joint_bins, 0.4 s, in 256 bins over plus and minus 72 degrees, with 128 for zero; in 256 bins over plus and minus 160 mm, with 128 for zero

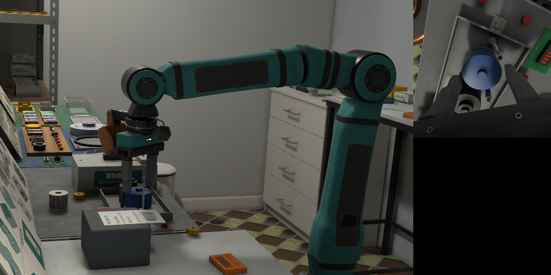R joints -5 -11 109 0 82 54, 544 46 71, 0 0 -100, 75 66 0, 66. Base. Camera 708 1407 465, -22 -95 -20, -98 21 6

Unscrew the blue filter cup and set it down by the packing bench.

128 128 128 128 128 208 49 128 128 128
